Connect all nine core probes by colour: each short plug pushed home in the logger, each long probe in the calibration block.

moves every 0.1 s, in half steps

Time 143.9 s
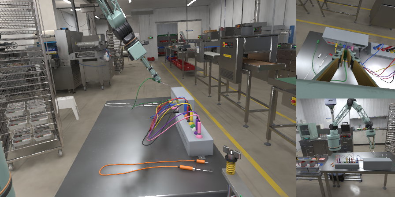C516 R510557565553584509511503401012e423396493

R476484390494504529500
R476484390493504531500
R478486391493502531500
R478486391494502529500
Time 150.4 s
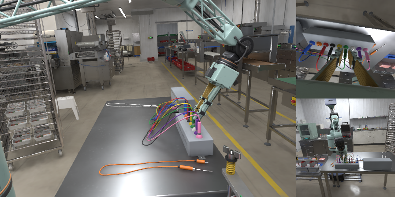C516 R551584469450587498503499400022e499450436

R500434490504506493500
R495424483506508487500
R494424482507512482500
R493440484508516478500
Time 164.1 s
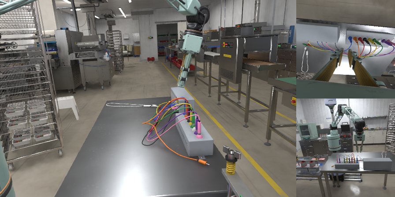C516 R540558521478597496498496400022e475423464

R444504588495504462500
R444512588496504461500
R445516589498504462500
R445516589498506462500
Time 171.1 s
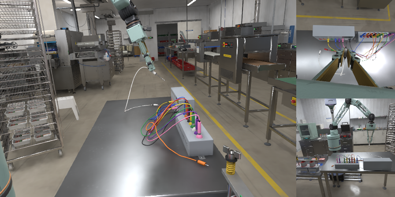C516 R505539553532594490487494401012e423387485

R551484400501498527500
R550486401501498527500
R550486401501498527500
R551486400501496527500
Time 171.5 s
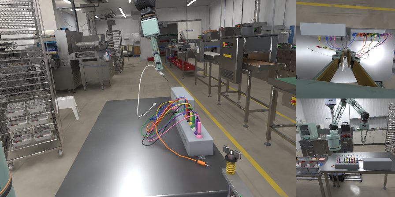C516 R515536531514599493491494401012e436382469

R552488401501496527500
R552492401501498527500
R551494400501498527500
R550494401501496524500
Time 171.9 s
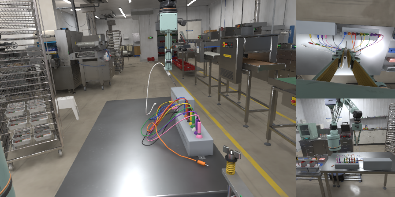C516 R525533509494600496494495400012e450384455

R552494401501496524500
R552498401500496526500
R554502402501496527500
R553512404501496527500
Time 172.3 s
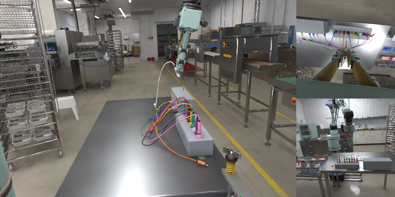C516 R536532488476597497498497400012e466392442

R549522405501496524500
R549542411501496524500
R544560420501496524500
R538584441501498521500
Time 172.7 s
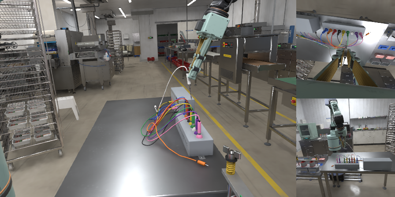C516 R547540468459591499502500400012e483410432

R526598459499498517500
R519600474498498509500
R512590482499498504500
R506566489
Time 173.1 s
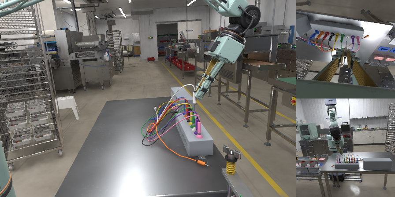C516 R551560461449586498503500400012e495432430

R502542494
R500518497500500497500
hold
hold
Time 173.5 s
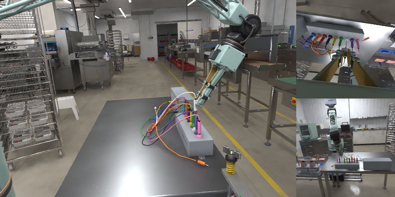C516 R552566460450586499503500400012e496435430

hold
hold
hold
R499504502
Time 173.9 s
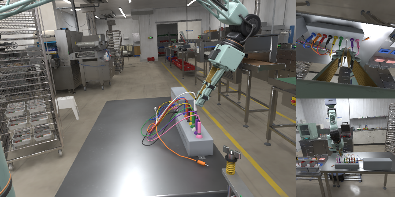C516 R552566460450586499503500400012e496435430

R499508502499500502500
R498512499
R500510500
R500508500
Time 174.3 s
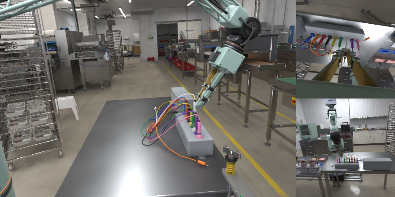C516 R551568460449586498503499400012e497437430

R500508500
R500508500
hold
hold
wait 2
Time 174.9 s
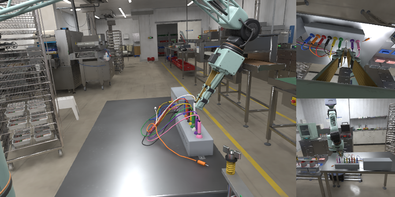C516 R551569460449586498503499400012e497437430

R500520500
R500542500
R500558500
R500558500
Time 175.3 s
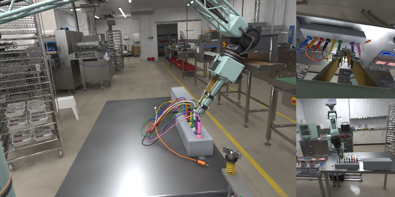C516 R551577460448585498503499400012e499443431

R500554500
R500556500
R498544499
R498534499
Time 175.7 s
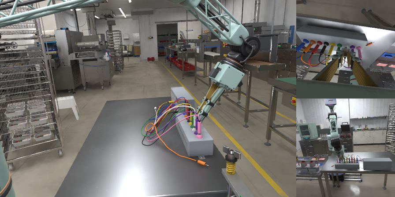C516 R551584460448585498503500400012e501449431

R498524499501500496500
hold
R499510502
R499502502
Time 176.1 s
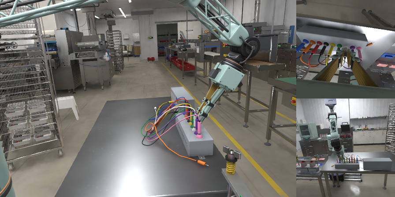C516 R551585460448585498503500400012e501449431

R500500500
R500500500
R500500500
hold
R500500500500500500510
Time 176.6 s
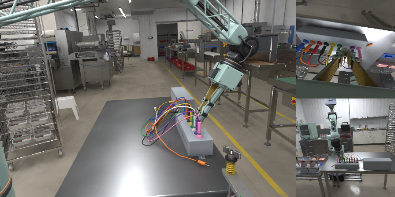C516 R551584460449586498503500400012e500447431

hold
hold
hold
R500496500
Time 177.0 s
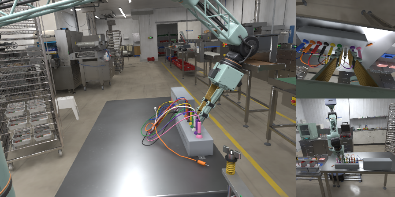C516 R551584460449586498503500400023e500448431

R503476500
R504452501
R504422501501498498500
R502402504501494498500
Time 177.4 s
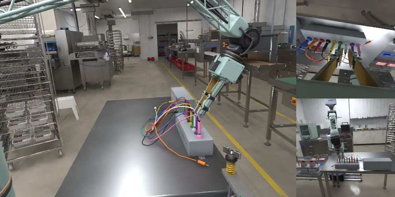C516 R552575461450586498504500400023e498441430

R494398521503488497500
R486414543503482497500
R474440569505478497500
R467466592507474495500
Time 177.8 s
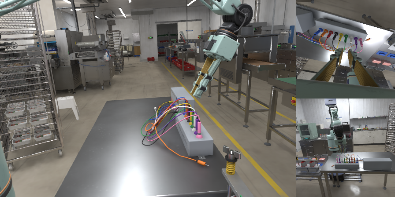C516 R549556469453588496516503401023e491427436

R462486601507472495500
R462494603507472495500
R463500602508472494500
R463500602509472492500
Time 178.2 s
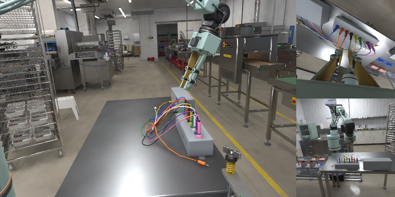C516 R541554491459591490537507407023e482424451

R462498603509472492500
R463498602509472492500
R463500602511472493500
R462500601511474493500
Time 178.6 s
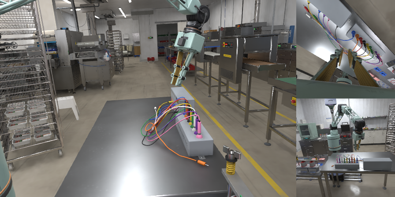C516 R533554514467593487557509418023e474423465

R462500601510474490500
R461498602510472490500
R461498602511472493500
R463502602511472493500
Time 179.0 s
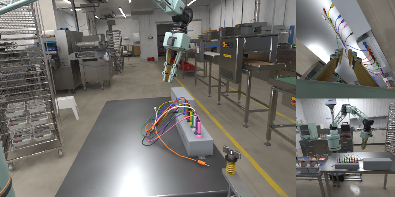C516 R525554536475596487574510433023e464423478

R463500602512474492500
R461500602512474492500
R463500602510472490500
R463504602509472492500
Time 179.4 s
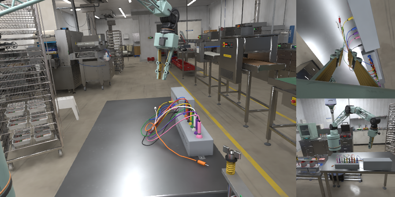C516 R517554559483598489587509451023e455426490

R462510601512472492500
R466522596512472492500
R467546584512472492500
R475572572512472492500
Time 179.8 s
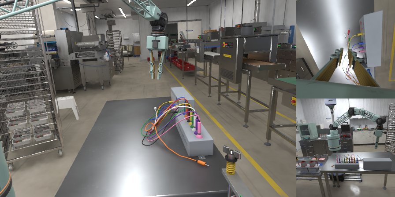C516 R509558580491599492596507472023e447434500

R483592546512472492500
R491602524512472492500
R496608507511476493500
R500610500511482493500
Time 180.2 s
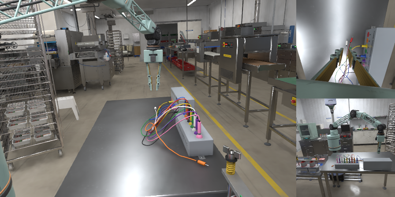C516 R506580587497600496600503492023e445443506

R503602497508488494500
R501588496505492497500
R501566498504496498500
R501542496
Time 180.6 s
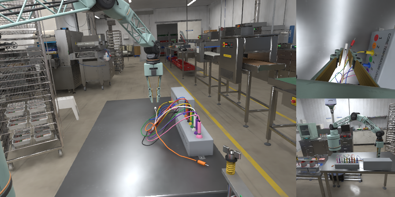C516 R506599587499600499600501500023e447451508

R500516497
R501504498501500498500
hold
hold
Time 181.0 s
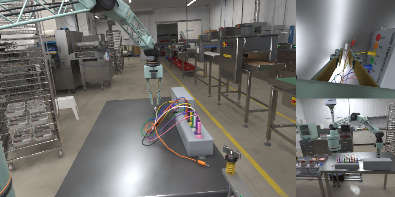C516 R506601586500600500600500500023e447452508

R500514500500502500496
R500530500500504500500
R500542500500504500500
R500540500500504500500
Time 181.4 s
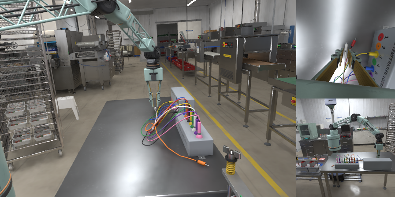C516 R506607586500600500600500497019e447456509

R500530500
R500518500
hold
R500502500
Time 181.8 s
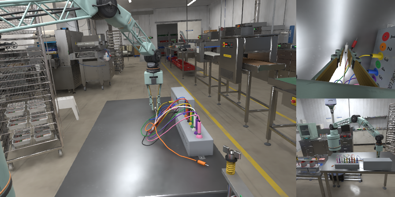C516 R506611586500600500600500496019e448459509

hold
hold
R500500500500500500481
hold
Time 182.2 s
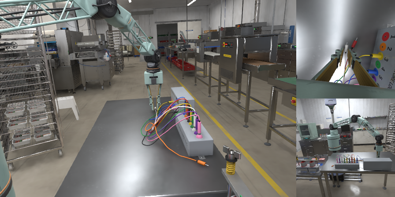C516 R506611586500600500600500496019e448459509

hold
hold
hold
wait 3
R501478493500502500500
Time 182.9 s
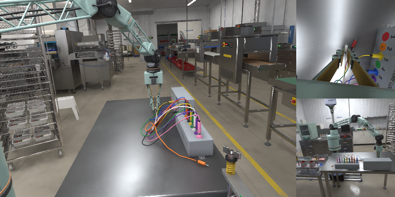C516 R506611586500600500600500496012e448459509

R501456486500506500500
R501438480500518500500
R499440479499532502500
R500450474499536502500
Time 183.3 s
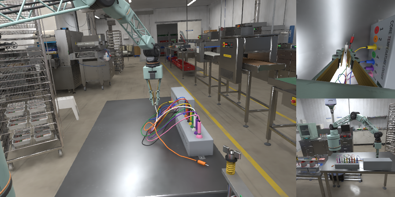C516 R506600582501600501598500483012e447447506

R501460473499536502500
R504472470497538503500
R508480468497538503500
R511486465497536500500
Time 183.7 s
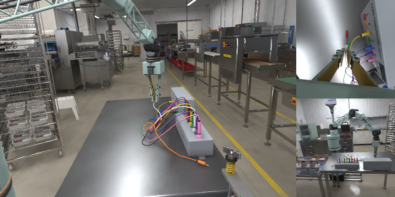C516 R507593576500600501589500455012e448438502

R509490464497536500500
R511494465499538502500
R513496465499538502500
R514500467499536502500
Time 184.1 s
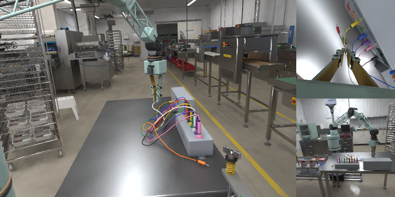C516 R510592568500600500573501432012e450433498

R512500466497536500500
R514500467498536499500
R515498469498536499500
R515498469499536502500
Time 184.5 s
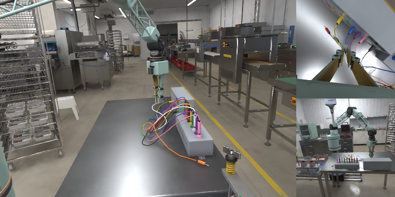C516 R513592561500600500551500414012e452430494

R517500470499536502500
R518502468499538502500
R521502468498538499500
R521504468498536499500
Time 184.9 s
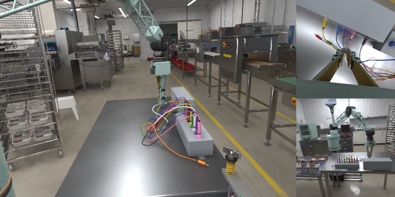C516 R516592555499600500528500404012e456429490

R522510466498534499500
R525530466500526500500
R528548469500516500500
R528540482500508500500
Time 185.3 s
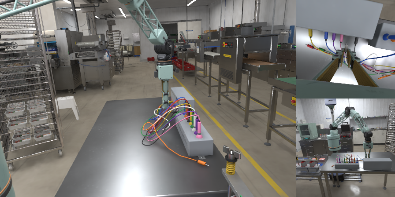C516 R522598547499600500505500400012e461433487

R527518496
R516502500
hold
hold
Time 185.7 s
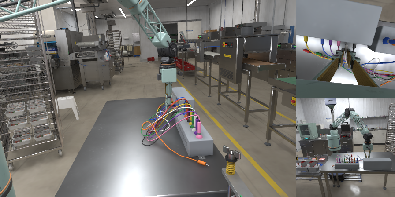C516 R526601546499600500504500400012e463436487

R499498502
hold
hold
hold
hold
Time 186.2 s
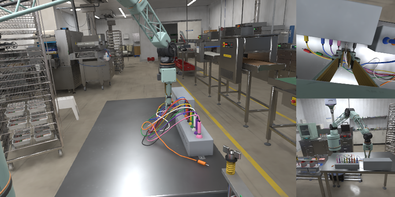C516 R525600546499600500504500400012e463436487

hold
R504500501500502500500
R510502500
R516502500
R516500500
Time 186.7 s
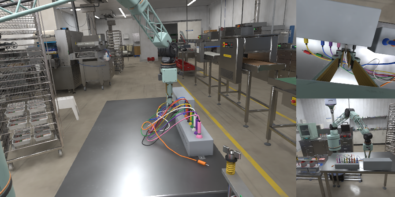C516 R527601546499600499503499400012e464437487

hold
R504500501501500498500
hold
hold
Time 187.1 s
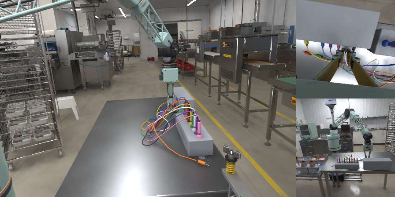C516 R528600546499600500503500400012e464438486

R512500502
R520500501
R524500502
R522502502
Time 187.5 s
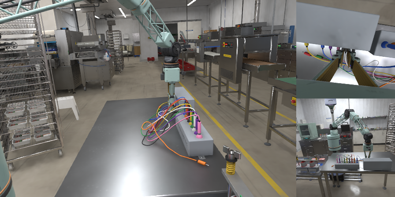C516 R530600546497600499503499400012e465440486

R520502501
hold
R504500501
R497500500
